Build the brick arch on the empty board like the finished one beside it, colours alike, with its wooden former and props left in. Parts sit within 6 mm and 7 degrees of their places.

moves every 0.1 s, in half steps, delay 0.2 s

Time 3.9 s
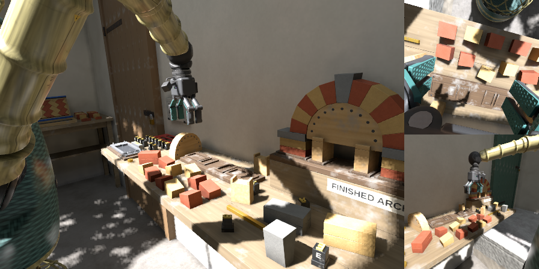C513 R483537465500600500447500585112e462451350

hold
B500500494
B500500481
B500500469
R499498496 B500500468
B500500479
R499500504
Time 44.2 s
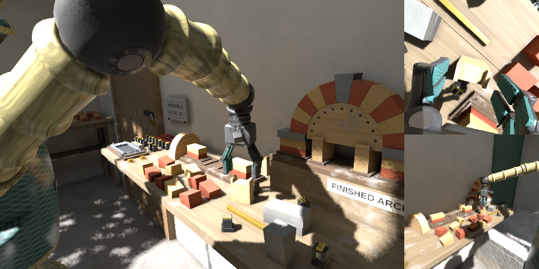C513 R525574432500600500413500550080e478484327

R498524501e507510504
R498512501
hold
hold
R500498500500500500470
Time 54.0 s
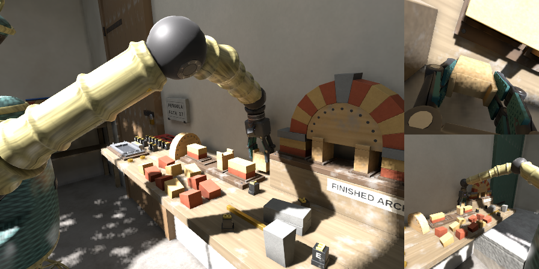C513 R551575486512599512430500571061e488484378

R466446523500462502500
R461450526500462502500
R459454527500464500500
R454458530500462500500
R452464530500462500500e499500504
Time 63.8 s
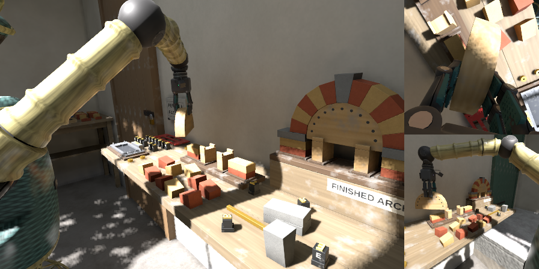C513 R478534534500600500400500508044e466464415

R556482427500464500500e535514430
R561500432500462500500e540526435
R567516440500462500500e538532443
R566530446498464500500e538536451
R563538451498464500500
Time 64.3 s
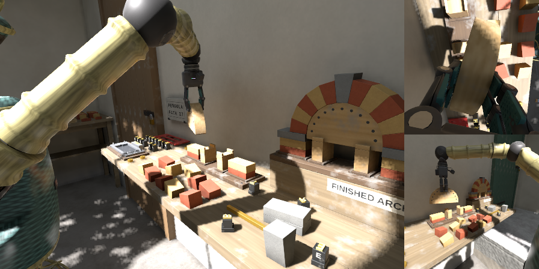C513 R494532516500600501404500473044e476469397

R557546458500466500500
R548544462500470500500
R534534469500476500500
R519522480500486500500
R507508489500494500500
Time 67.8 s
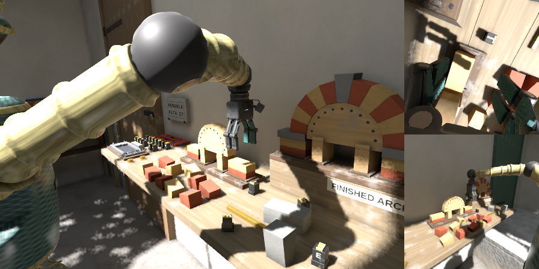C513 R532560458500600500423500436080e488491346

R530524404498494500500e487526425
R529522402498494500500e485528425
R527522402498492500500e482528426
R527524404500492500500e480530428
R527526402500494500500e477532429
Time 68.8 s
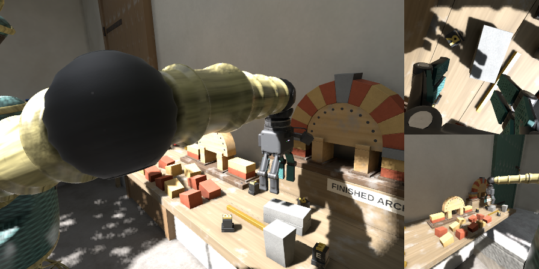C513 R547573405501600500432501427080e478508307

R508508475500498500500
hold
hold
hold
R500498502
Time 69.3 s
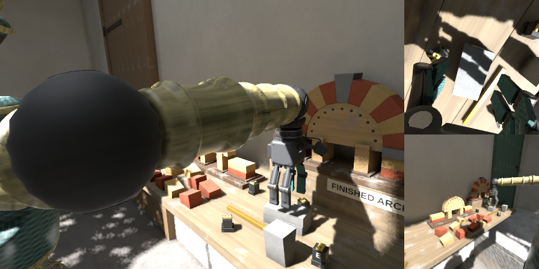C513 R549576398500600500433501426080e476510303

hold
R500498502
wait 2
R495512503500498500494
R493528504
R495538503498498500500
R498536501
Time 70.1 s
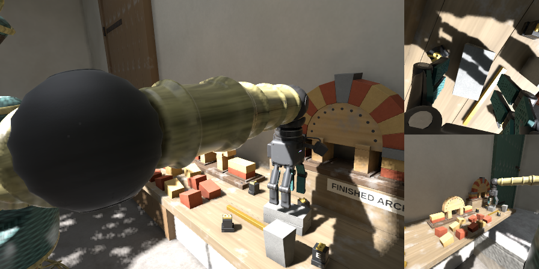C513 R549577398500600500434500425074e476511303

R498528501
R498520500
hold
hold
R498498501500500500470
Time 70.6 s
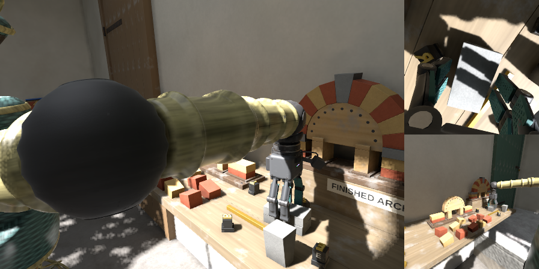C513 R548585398500600499434500425074e477512303

hold
hold
hold
hold
hold
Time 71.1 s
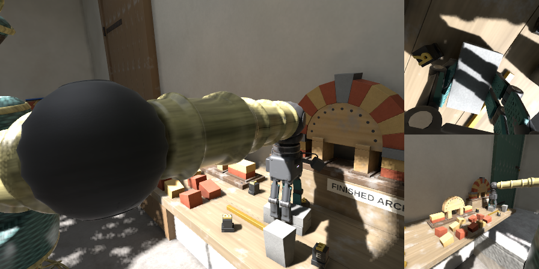C513 R548585399500600500434500425056e477512303

R498482508e501500502
R495466519
R489458547500504500500
R482454578500508500500
R477460597500510500500e527468562
R474470605500510500500e527470568
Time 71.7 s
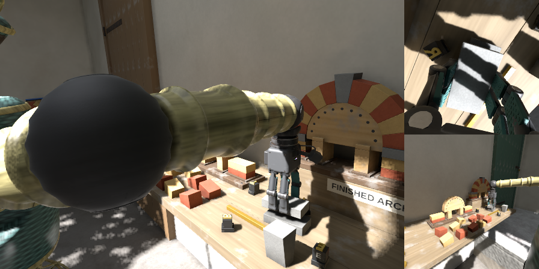C513 R547579405500600500432500426056e479508309

R474478605500510500500e528470574
R475476607500512500500e525470578
R475478609502512500500e522470581
R475480607502512499500e520472583
R475480607500512498500e519474587
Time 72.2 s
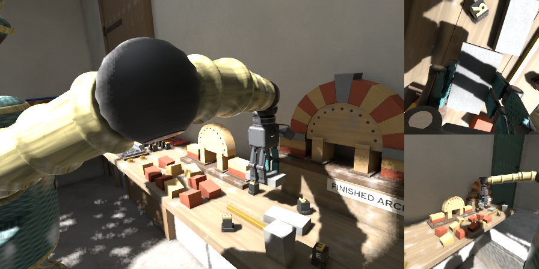C513 R540572434500600499425499434056e486499330

R476482605500510500500e517478586
R476484601500508500500e514482583
R477488589500508500500
R483492566
R488496542
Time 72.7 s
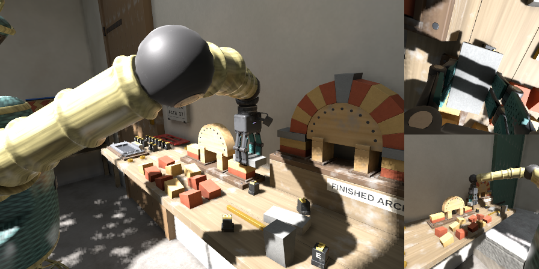C513 R534568462500600499419499441056e491494354

R495498519502500499500
hold
R498498500
hold
hold
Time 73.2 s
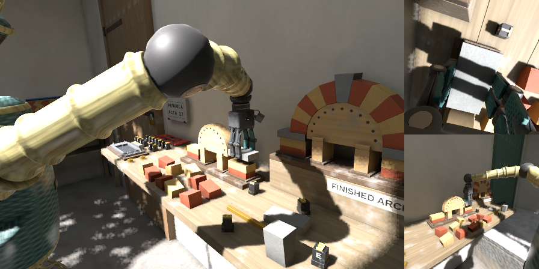C513 R532568470500600500418500443056e491493359

R500496500
R500496498
hold
hold
hold
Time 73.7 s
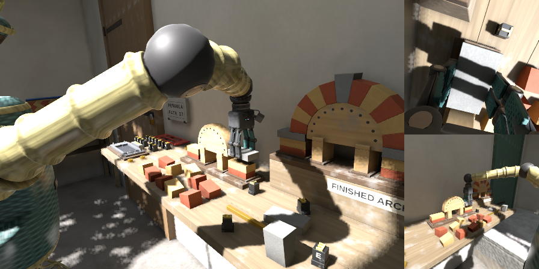C513 R532568470500600500418500443056e491492359

R497510503
R494524507
R494524507e507514504
R495516505500500500514
R496508501
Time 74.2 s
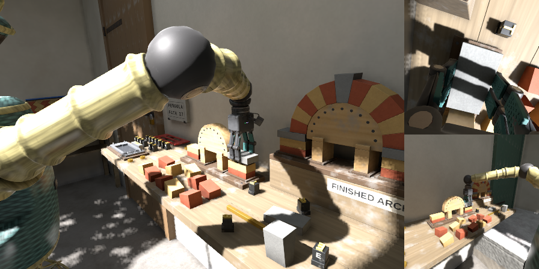C513 R531572471500600500418500443056e492494359

hold
R500500500
hold
hold
hold
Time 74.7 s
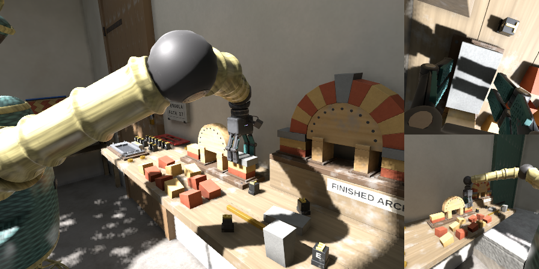C513 R531573471500600500418500443070e492495359

hold
hold
R498500501
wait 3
R500484498
R502468490500500500510
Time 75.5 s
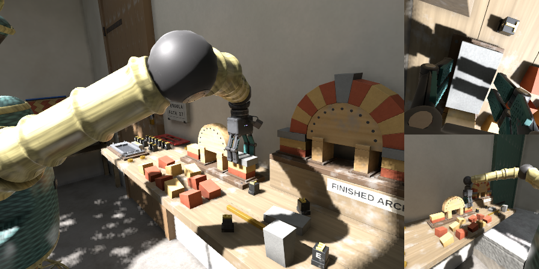C513 R531573471500600500418500443070e492495360

R506460464500498500500
R513462437500496500500e488496444
R519476416500492500500e489508425
R524492405500490500500e486514419
R525504401500490500500e485518416
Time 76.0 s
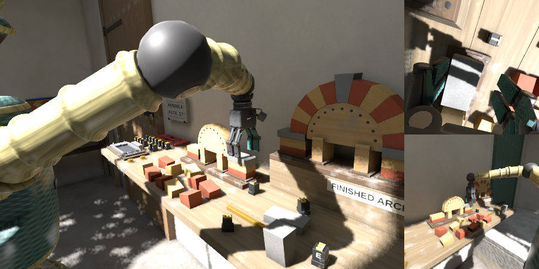C513 R534565459501600500420500440080e489493348

R523510403498490501500e484522420
R523516403498490501500e484524427
R522522405500492500500e482526426
R522526406500492500500e480530428
R522528406498490500500e480532434
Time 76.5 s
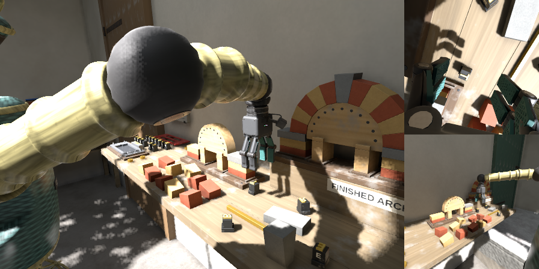C513 R540568432500600500426500433080e485500326

R524532407498490500500e480534436
R521534410500490500500e478532437
R518536416500492500500e478534444
R517532428498492500500
R512524447
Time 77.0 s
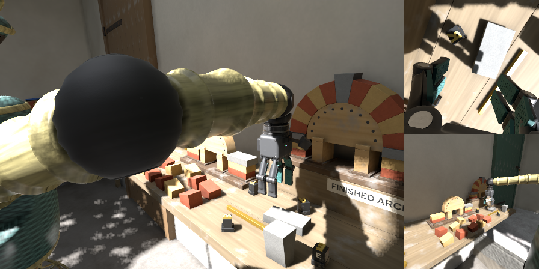C513 R546577407500600501432501426080e479509308

R506514466
R501506486
hold
hold
hold
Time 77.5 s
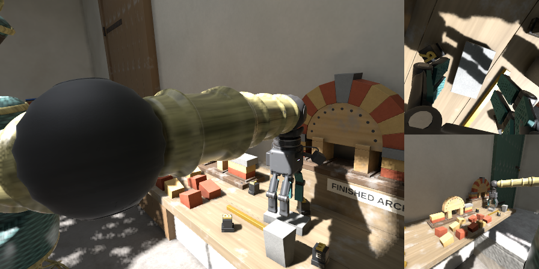C513 R548581398500600500434500425080e476512303

R498514500500502500489
R500530500500504500500
R500538500500504500500
R500536502
R498528501e504516499
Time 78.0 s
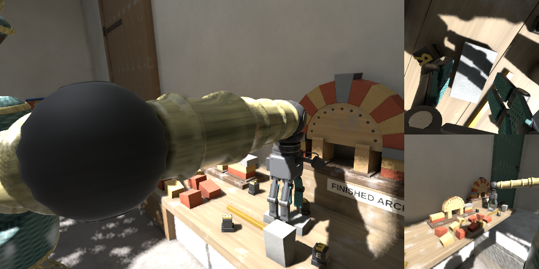C513 R548587398500600500432500426069e477513303

R498518500
R500510500
hold
hold
R498498500500502500475
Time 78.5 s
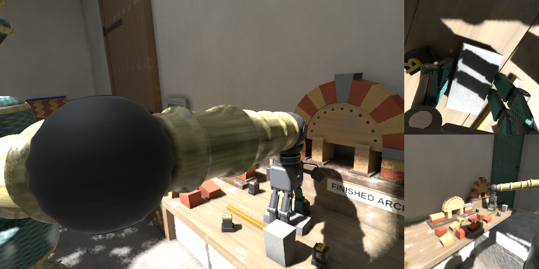C513 R548592399500600500432500426069e478515303

hold
hold
hold
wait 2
R500480502
R497458505
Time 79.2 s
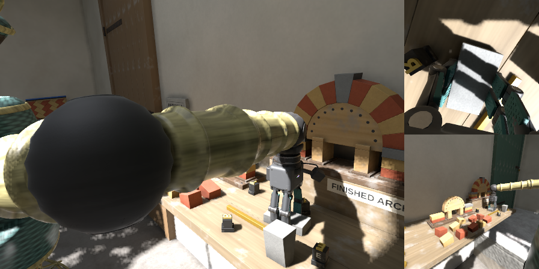C513 R548592398500600500432500427056e478515303

R485440519
R473434537
R458440558500502500500e505474522
R446448574e510472529
R440460581500504500500e512468538
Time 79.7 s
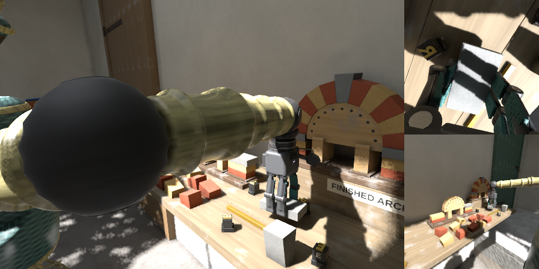C513 R544579404500600500431500427056e477509306

R435466585e514466544
R434470587500504500500e514466546
R437472586e515468551
R437478586501504502500e516470555
R437480586501504502500e515468559
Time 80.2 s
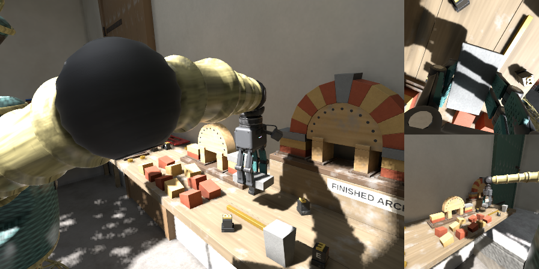C513 R528570426501600500429500430056e481500318

R436480588500504500500e514466563
R436480588500504500500e513468567
R436482588502504500500e511470568
R436484588502504500500e510468572
R436486588500504500500e509470576
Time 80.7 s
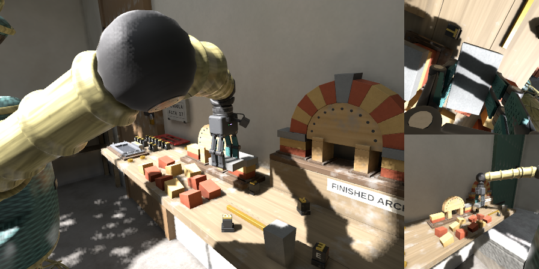C513 R510565450500600500426500432056e485491336

R436486590500504500500e506470581
R438486590502504500500e503472583
R440486589502504500500e501474582
R443488587e499476586
R442488591500504500500e496478589
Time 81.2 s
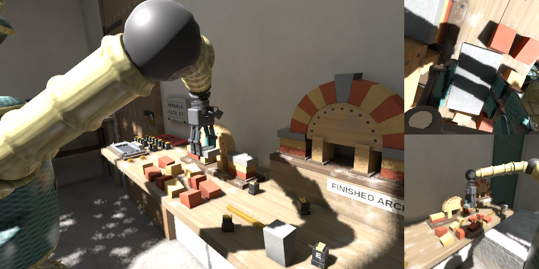C513 R493562474500600500424500435056e486483358

R443488594e493480593
R445490594502504500500e491484592
R449492595502504500500e488488594
R455496596502504500500e486492597
R464500601502504500500e485498599
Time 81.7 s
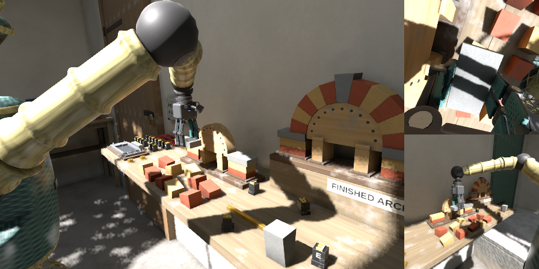C513 R478560499500600500421500438056e484478384

R476504601500504500500e485506599
R500512597e488518594
R525520586502504499500
R550528567
R563530546
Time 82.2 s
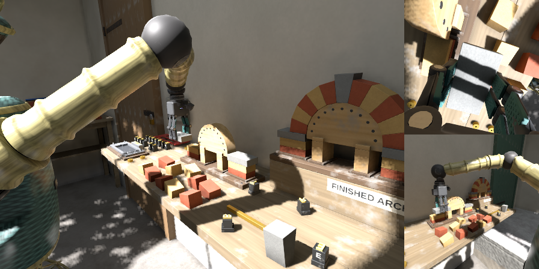C513 R472562526499600499419499441056e480481411

R555524527502502500500e511534525
R540514513e509526512
R522506503500500498500
hold
hold
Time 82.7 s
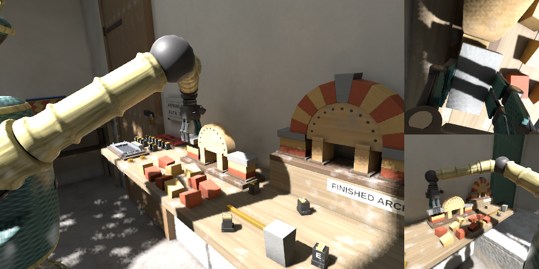C513 R485568536499600500418499442056e482488418

hold
hold
hold
R500498498
hold
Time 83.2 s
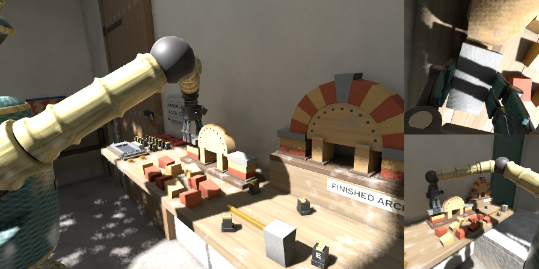C513 R485568536500600500418500442056e482488418

hold
R500496500
hold
R502504500
R504516499
R505522497
R503518497
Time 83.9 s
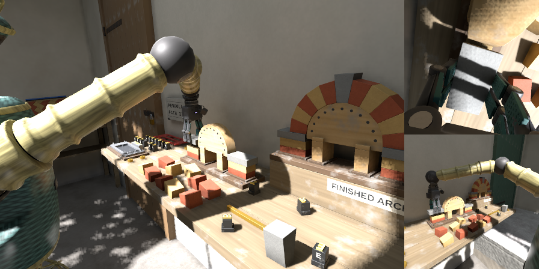C513 R486569536500600500418500442056e482489418

R500512498500500500514
hold
hold
R500500500
hold
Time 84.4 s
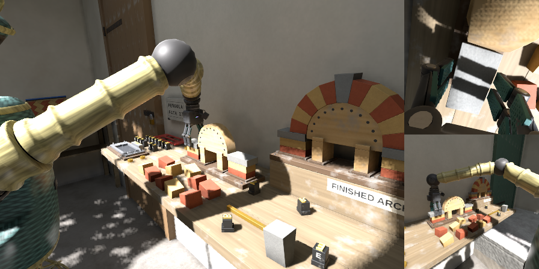C513 R487573535500600500418500442070e483490418

hold
hold
hold
R498500500
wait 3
R498484500
R494468492e498486489
R477462474e499476469
R461466454500500500503e499468452
